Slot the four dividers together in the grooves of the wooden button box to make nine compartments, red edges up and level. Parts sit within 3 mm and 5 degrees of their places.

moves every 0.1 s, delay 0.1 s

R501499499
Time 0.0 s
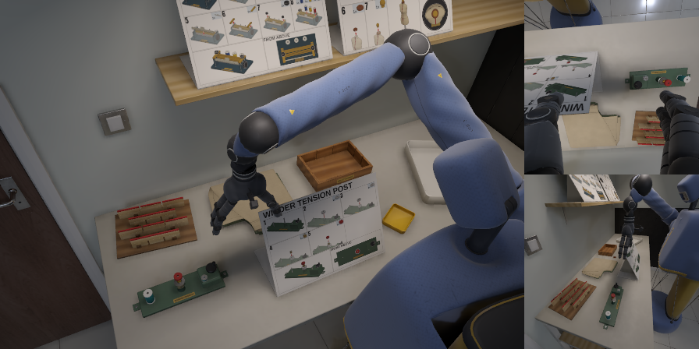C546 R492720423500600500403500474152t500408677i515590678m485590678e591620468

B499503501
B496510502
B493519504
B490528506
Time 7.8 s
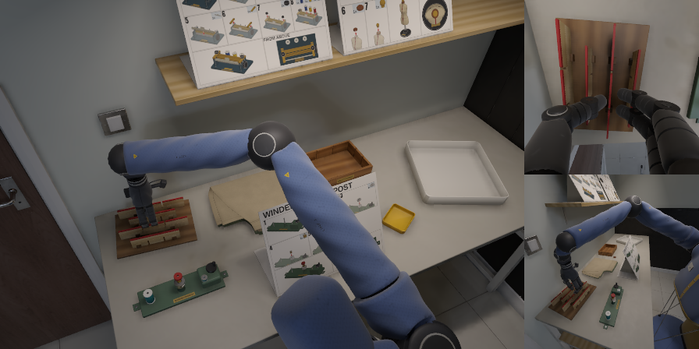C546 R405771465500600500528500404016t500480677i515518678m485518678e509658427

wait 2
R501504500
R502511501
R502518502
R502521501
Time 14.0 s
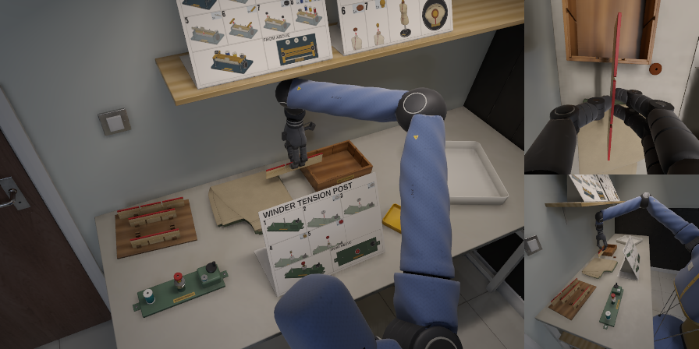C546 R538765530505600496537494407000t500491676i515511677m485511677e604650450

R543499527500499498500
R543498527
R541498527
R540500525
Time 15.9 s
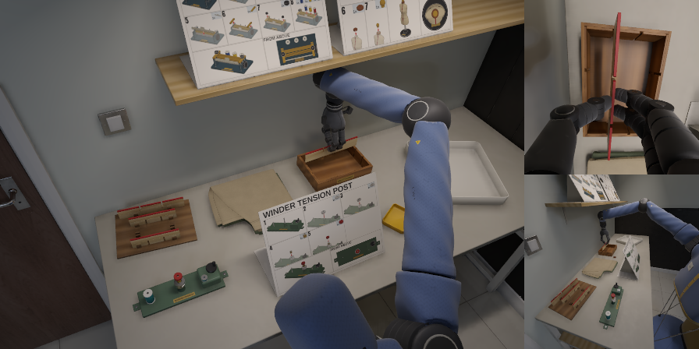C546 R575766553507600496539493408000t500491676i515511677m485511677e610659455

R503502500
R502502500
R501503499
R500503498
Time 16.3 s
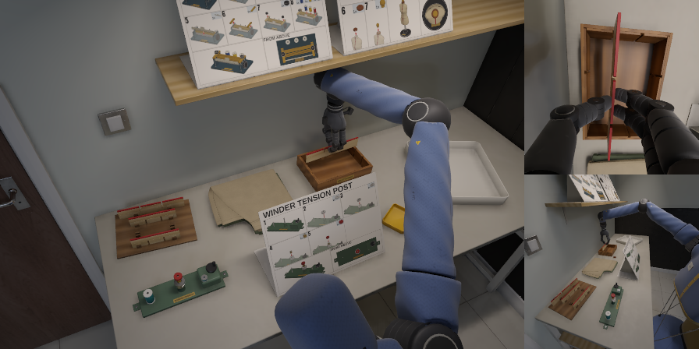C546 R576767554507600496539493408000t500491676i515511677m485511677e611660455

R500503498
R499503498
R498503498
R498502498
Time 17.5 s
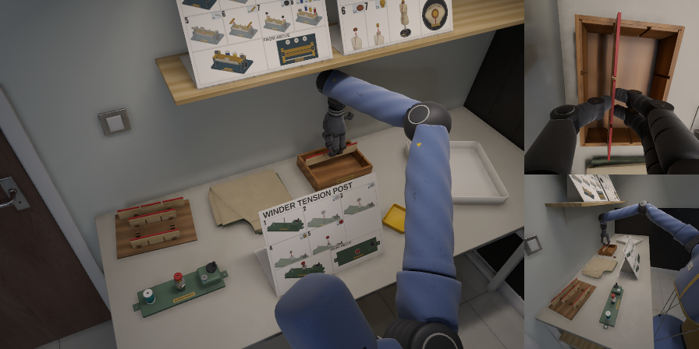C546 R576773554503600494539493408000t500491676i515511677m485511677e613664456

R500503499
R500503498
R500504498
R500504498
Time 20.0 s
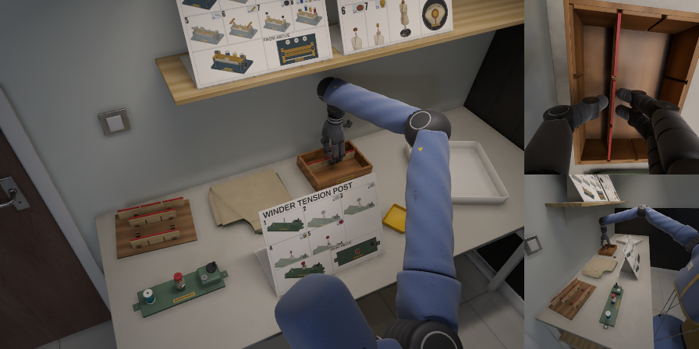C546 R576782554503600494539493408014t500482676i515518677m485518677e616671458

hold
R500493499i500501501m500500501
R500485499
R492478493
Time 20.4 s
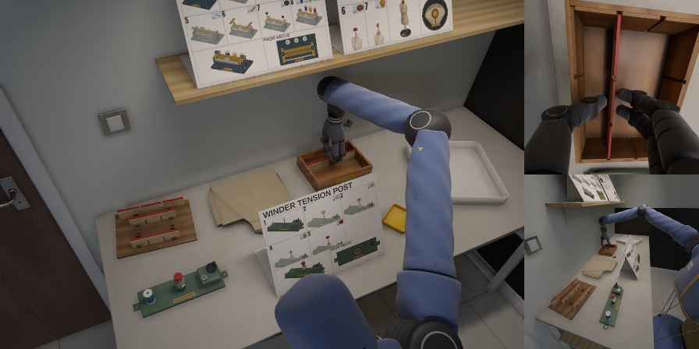C546 R577781554503600494539493408015t500481676i515518678m485519678e616671458

R481475486
R470481479
R461489474
R457495470500500500500
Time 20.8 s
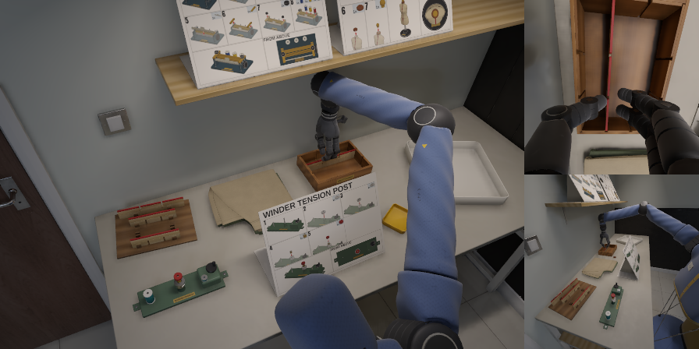C546 R567773548503600494539494408016t500481676i515519678m485518678e616666456

R456497470
R456498470500501501500e490498501
R456499470e488498501
R456498470500501501500
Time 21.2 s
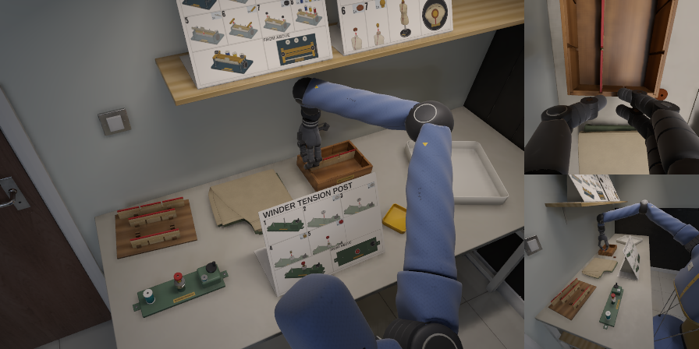C546 R547772535503600495538494408016t500481676i515519678m485518678e614663455

R456498470500502501500
R456498471
R456498472500501500500
R455499472501501501500e477499503
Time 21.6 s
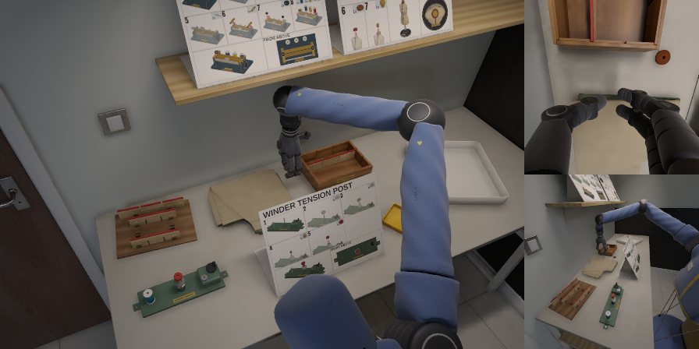C546 R528772523502600495536495407016t500481676i515519678m485518678e608662456

R455499473501501501500
R454497473
R454498475500501501500
R453499476
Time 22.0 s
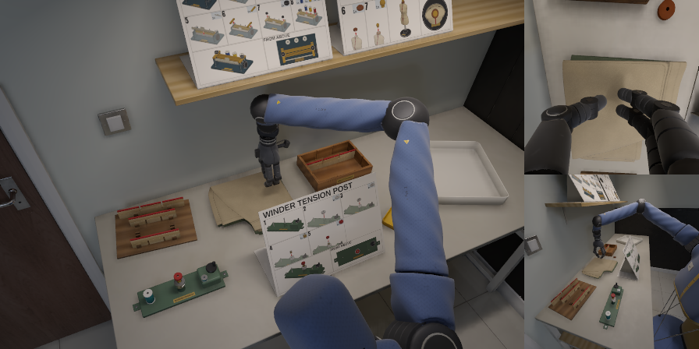C546 R507772512502600497535496406016t500481676i515519678m485518678e598661457

R453499477500501501500
R452499479501502501500e463502500
R451498480
R451498481
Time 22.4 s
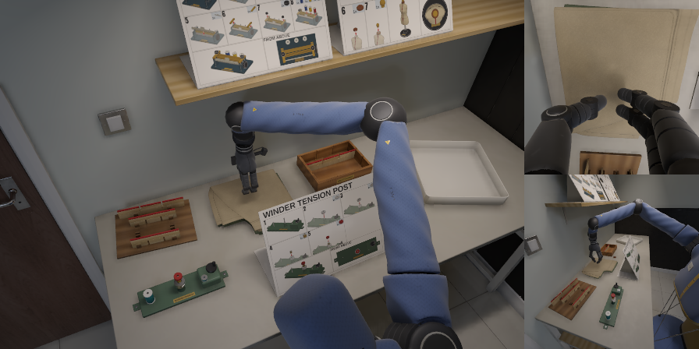C546 R486772503501600498533497406016t500481676i515519678m485518678e583661457

R451499483501501500500
R450499484e453497491
R449499486501501501500e451493487
R449497489501502501500e452501488
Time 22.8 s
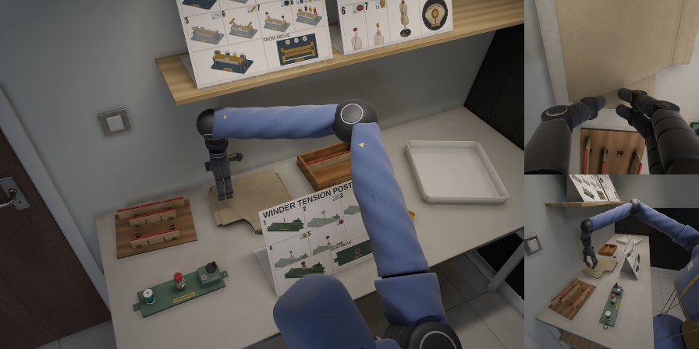C546 R464772496501600498532498405016t500481676i515519678m485518678e564661455

R449499491e452509489
R449499493501501501500
R448499495501501501500
R448499495501501501500
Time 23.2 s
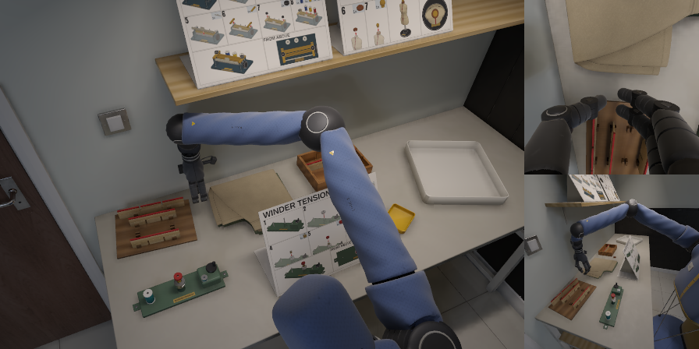C546 R442772494501600499529498404016t500481676i515519678m485518678e542662449

R448499495
R448499495
R449499494
R452501493502501500500
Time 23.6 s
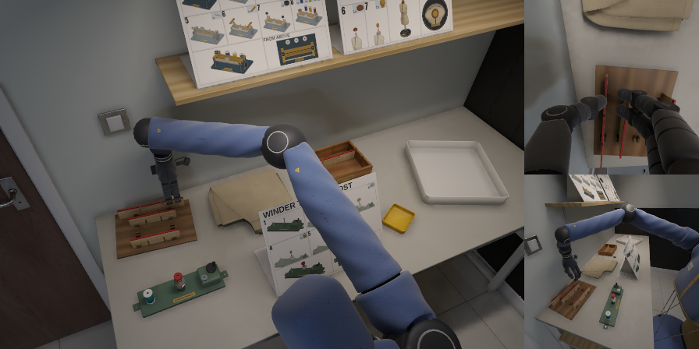C546 R419772492500600499529498404016t500481676i515519678m485518678e518669440

R457502493
R466502493e457521469
R477501494e472513477
R489499496e486507488
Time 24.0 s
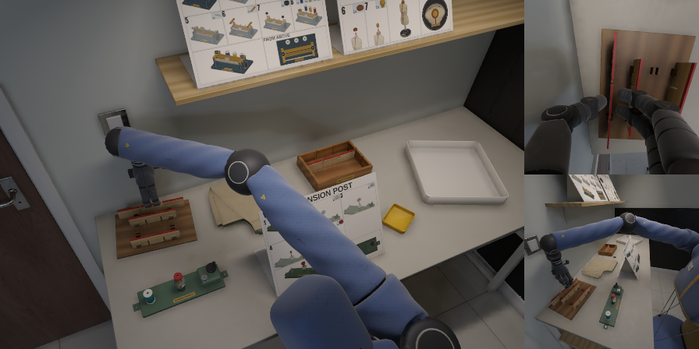C546 R401773490501600500528499404016t500481676i515519678m485518678e495678426

hold
R501499500500500501500
hold
hold
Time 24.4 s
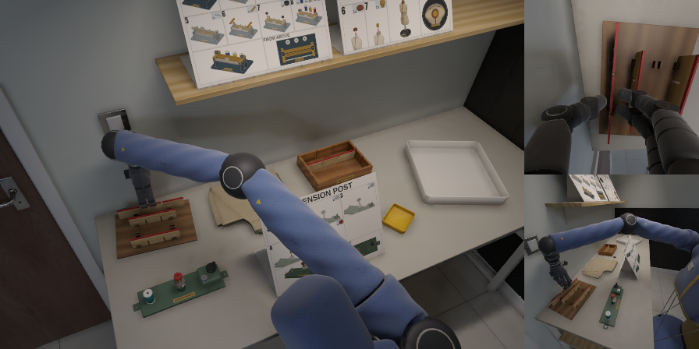C546 R399773489500600500528500404016t500481676i515519678m485518678e492679423

R501501498
R502506498
R502511499
R502514499
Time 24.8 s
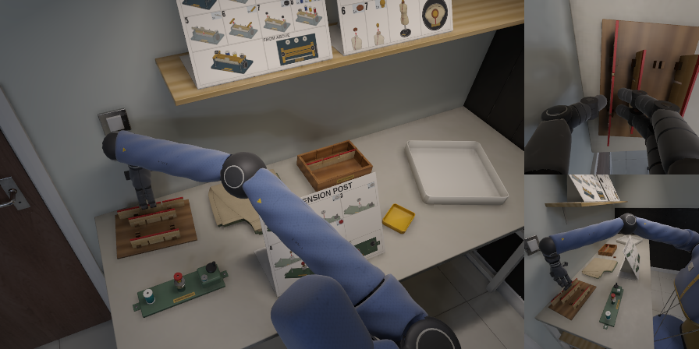C546 R399776489500600500528500404016t500481676i515519678m485518678e492679424

R501513498
R501510498
R501505499
hold
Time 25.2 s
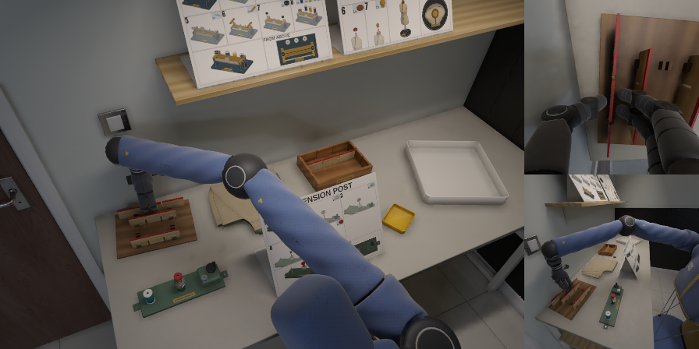C546 R399781489500600500528500404016t500481676i515519678m485518678e493682426

hold
Rt500504501i500494500m500494500
R501499498
Rt500505500i500494499
Rt500506500i500494500m500494500
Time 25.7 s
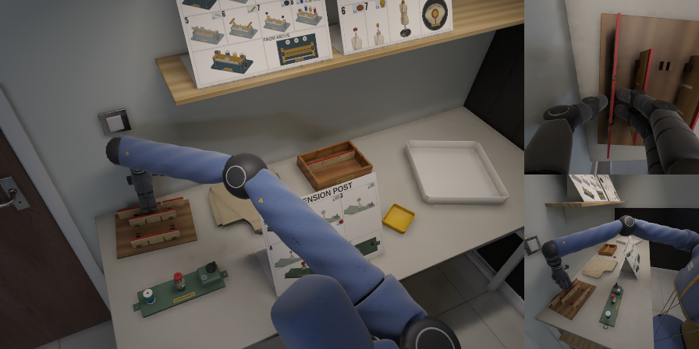C546 R399781489500600500528500404010t500483677i515515679m485515679e493682426

Rt500506500i500494500m500494500
Rt500505500m500494500
R501497499t500503499i500498499m500497499
R501493499t500515492i500489494m500489494
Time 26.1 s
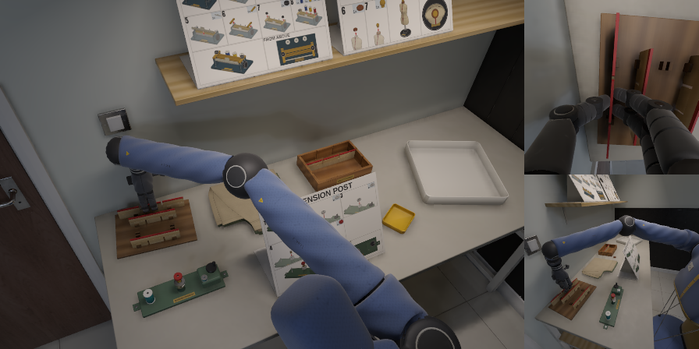C546 R399781489500600500528500404001t500487678i515511679m485511679e493682426

R501488499t500525485i500481489m500480489
R501481498t500530482i500476488m500476487
R501477498
R501475499m500476487
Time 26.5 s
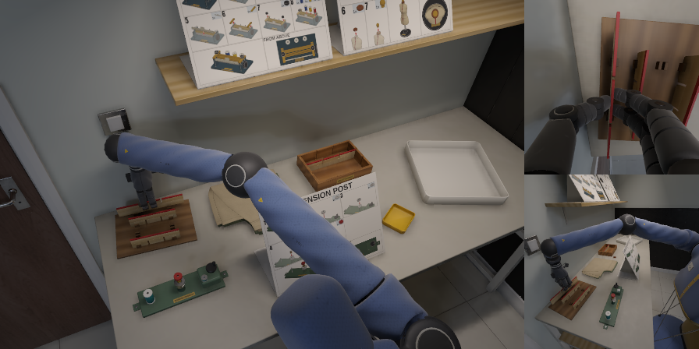C546 R399777489500600500528500404000t500490676i515510677m485510678e493679425

R501478499
R501484499
R501489499
hold
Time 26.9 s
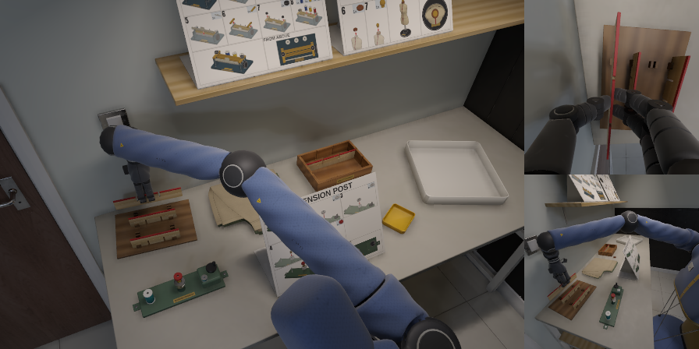C546 R399768489500600500528500404000t500490676i515510678m485509678e492676422

hold
R502499498
hold
hold
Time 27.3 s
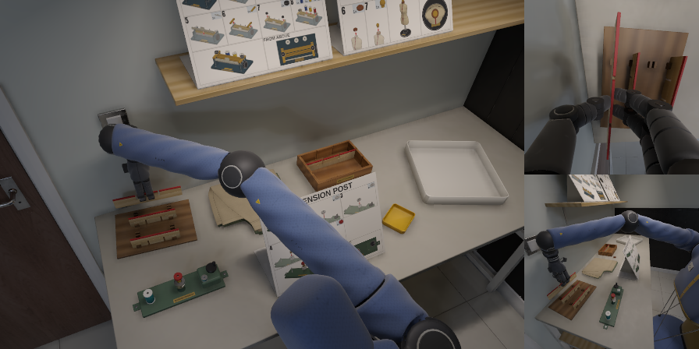C546 R399766489500600500528500404000t500490676i515510678m485509678e492675421

hold
hold
R502499499
R503500499
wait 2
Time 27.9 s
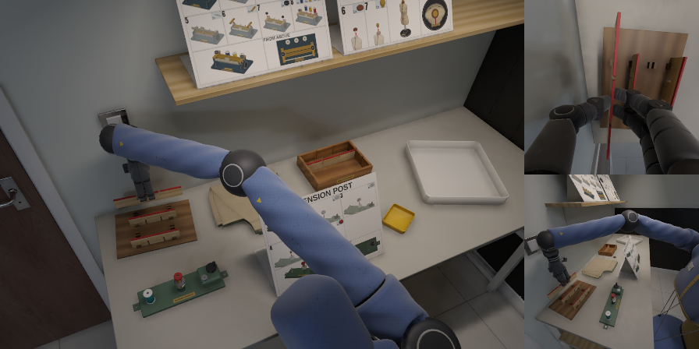C546 R400767489500600500528500404000t500490676i515510678m485509678e492675422

hold
R509498501
R519497503
R532496506
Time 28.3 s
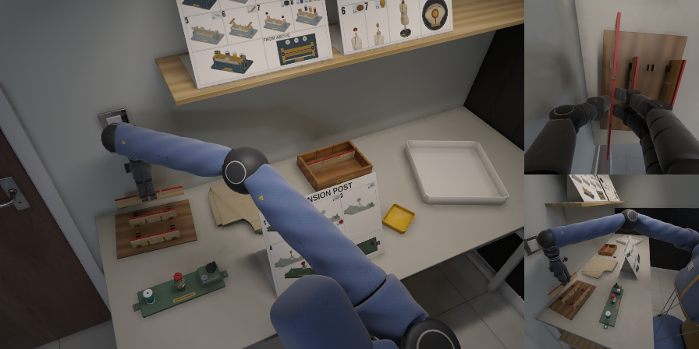C546 R402766490500600500528500404000t500490676i515510678m485509678e494674423

R542497507
R549496507
R552496505
R553497504499499499500
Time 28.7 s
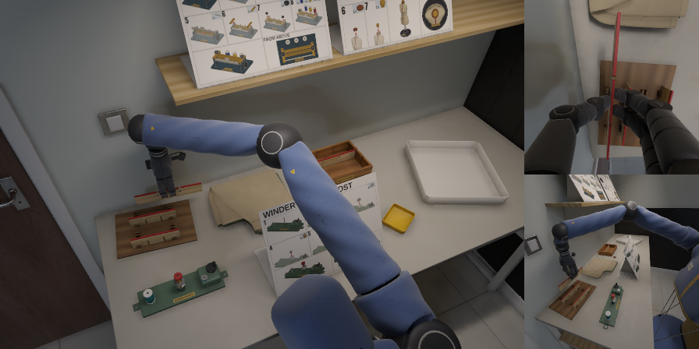C546 R421766493499600501528501404000t500490676i515510678m485509678e515664435

R552498503
R552499502499499499500e547488517
R553498502499498499500
R552497502
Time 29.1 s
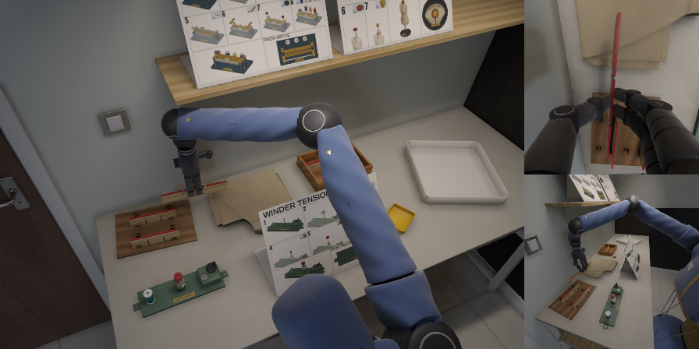C546 R444765495500600500530500405000t500490676i515510678m485509678e539657445

R552499503499499499500
R552498505499499498500
R551498507499499498500
R551499508499499499500e539496505
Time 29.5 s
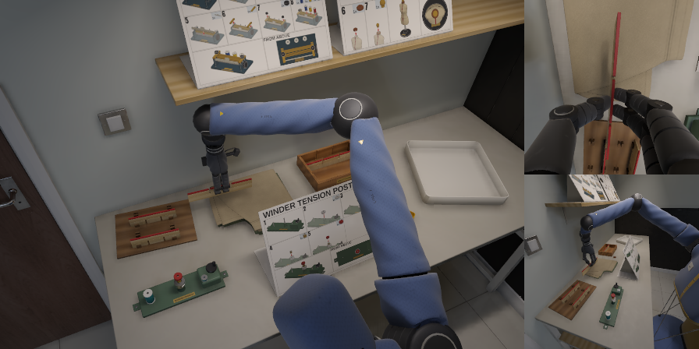C546 R468765497501600500532499405000t500490676i515510678m485509678e562653450

R551499510499498499500e538495503
R551497512e536497502
R550498513500499499500
R549499515500499499500
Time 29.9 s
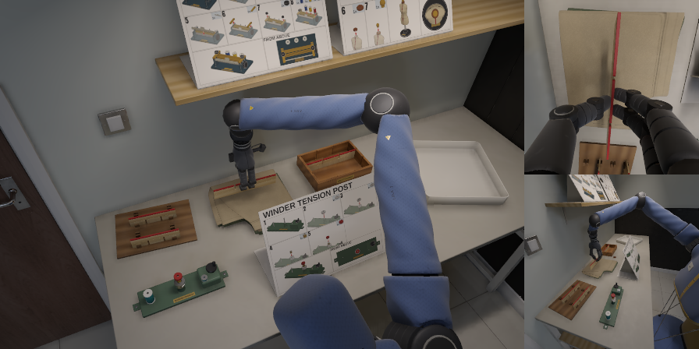C546 R491765502502600499534498406000t500490676i515510678m485509678e581650451

R549498516499499498500
R549499517499499498500e528500500
R548498518500498499500e528499498
R548498519e526501498
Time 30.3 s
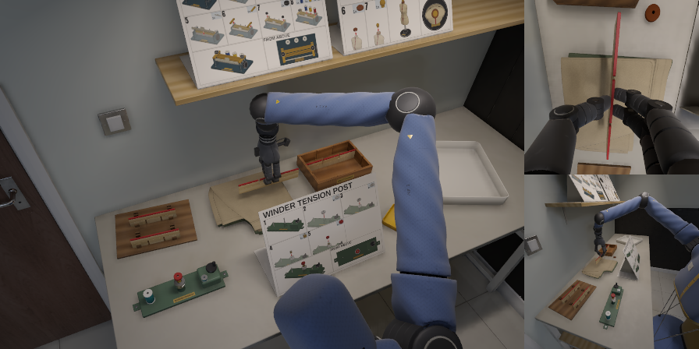C546 R513766509503600498535497407000t500490676i515510678m485509678e597649451

R548498520500499499500
R547498522500499499500
R546498522500499498500
R546498522500499498500
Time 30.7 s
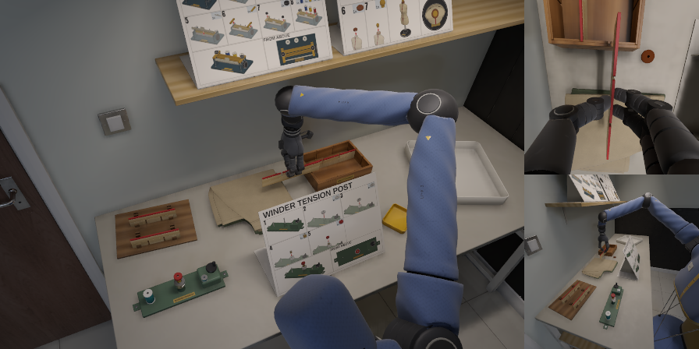C546 R534765519504600498537496407000t500490676i515510678m485509678e610650449

R546498522500499499500e516503499
R547499522500499499500e515502498
R547498522500499499500
R546498522e517513503
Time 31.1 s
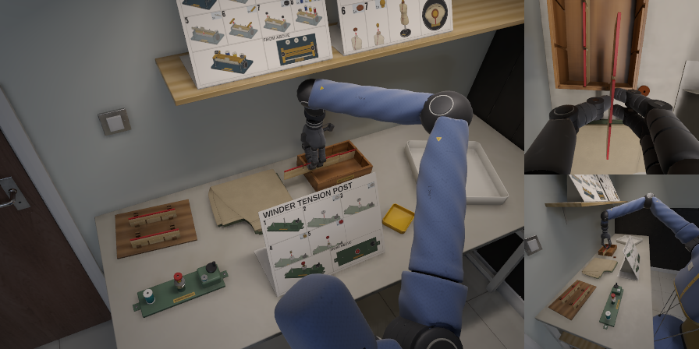C546 R555766529504600497539495408000t500490676i515510678m485509678e618650448

R546499521501499499500e519518505
R544500519e515515504
R538500516t500528484i500476488m500476488
R528500511
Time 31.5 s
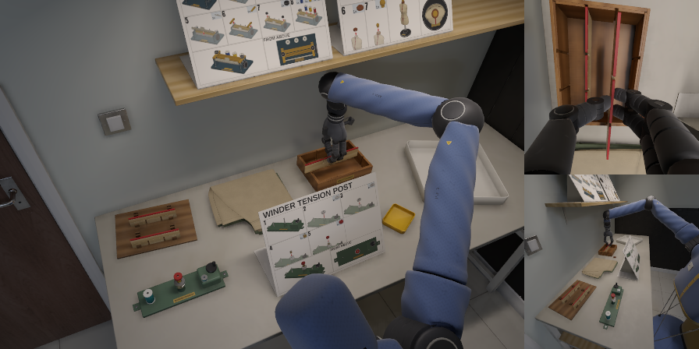C546 R575766538505600497540495408000t500490676i515510678m485509678e627655448

R518501505
R508500502
R502499499
hold
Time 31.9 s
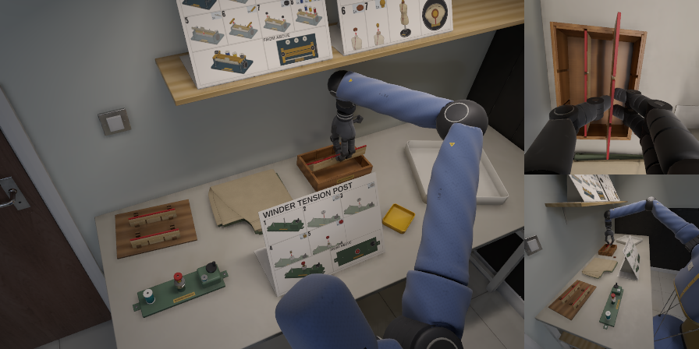C546 R583767541505600497540496408000t500490676i515510678m485509678e630657448

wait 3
R499498499
R498497499
R498497499
hold
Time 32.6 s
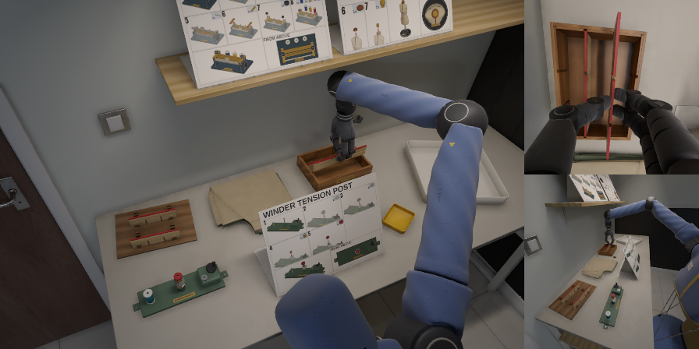C546 R582767541505600497540496408000t500490676i515510678m485509678e630657448

hold
R499499498
R499500498500500499500
R499502498
R499503498
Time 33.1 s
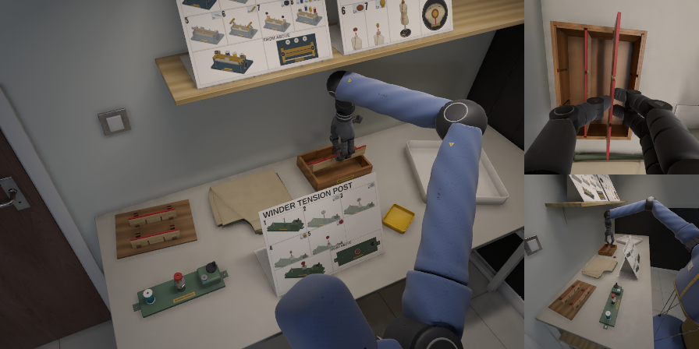C546 R582767541506600497540495408000t500490676i515510678m485509678e629657448

R500504499
R499503499
R498502498
R498501497499500501500
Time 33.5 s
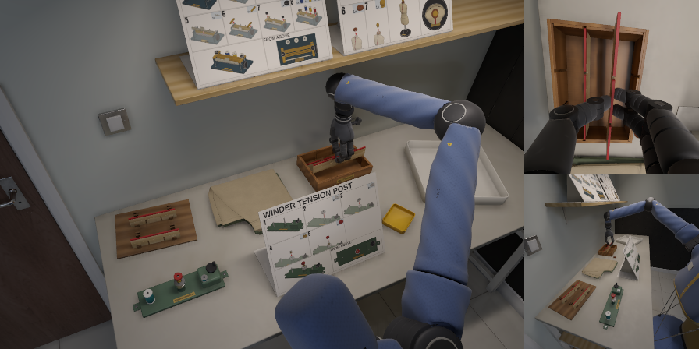C546 R582769541506600497540495408000t500490676i515510678m485509678e629658449

R498501498
R499502499500500502500
R500502499500500502500
R501503499499500502500
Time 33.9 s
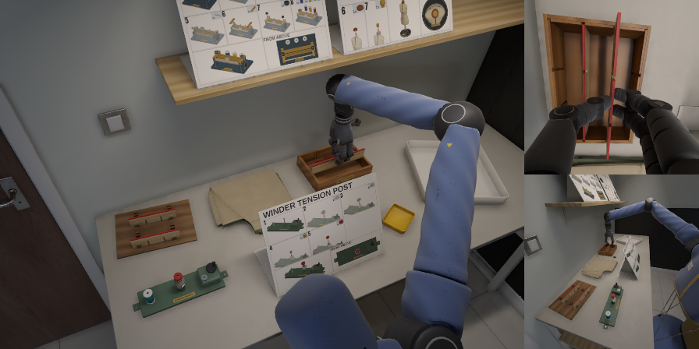C546 R582771541504600496540495408000t500490676i515510678m485509678e630659449

R501504499499500502500
R501504499
R501504499
R500503499
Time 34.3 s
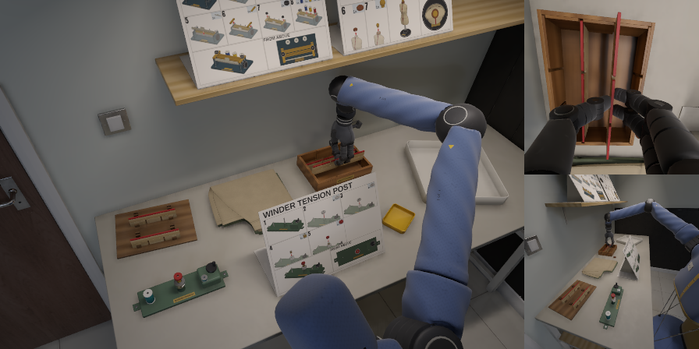C546 R582773541502600495540495408000t500490676i515510678m485509678e632661450

R500503498
R500504498
R500504499
R499504499
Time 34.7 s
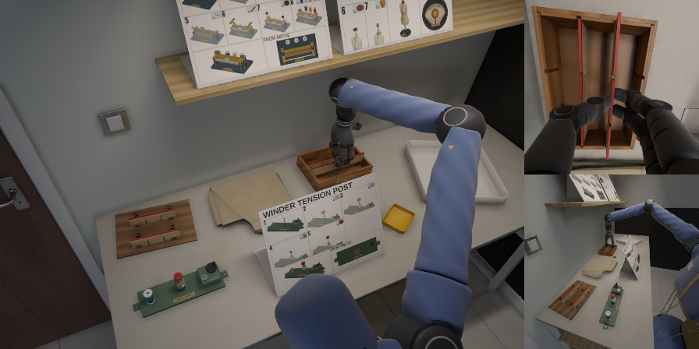C546 R582776541502600495540495408000t500490676i515510678m485509678e632662450

R499503498e500511505
R499503498e502514506
R500504499e501513506
R500504499
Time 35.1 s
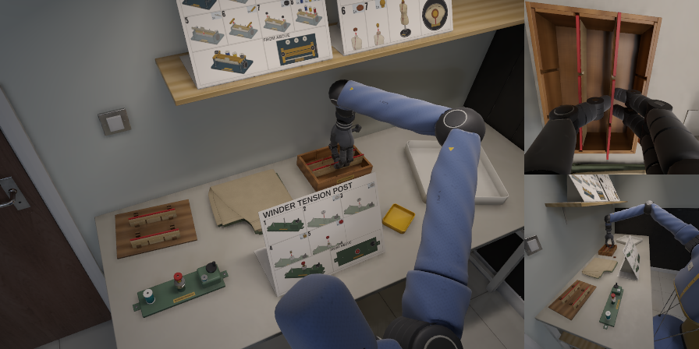C546 R582778541502600495540495408000t500490676i515510678m485509678e633665451

R499503498
R499503498
R500504499
R500504499
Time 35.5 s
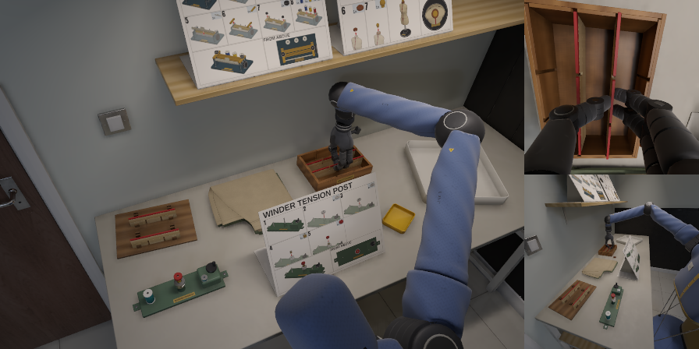C546 R582780541502600495540495408000t500490676i515510678m485509678e634667452

R500503499
hold
hold
R499498498
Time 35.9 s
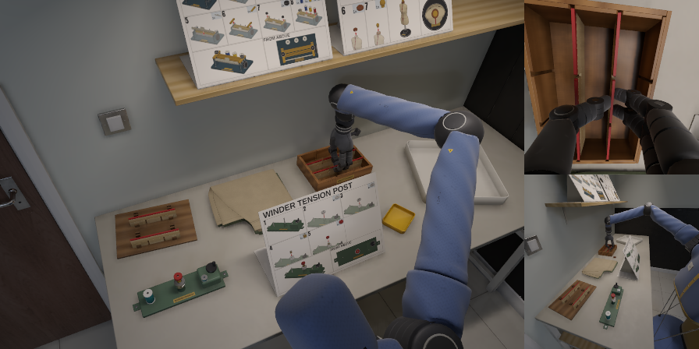C546 R582782541502600495540495408000t500490676i515510678m485509678e634668452

hold
Rt500517491i500485493m500485493
Rt500503499i500497499m500497499
Rt500499500i500501500m500501500
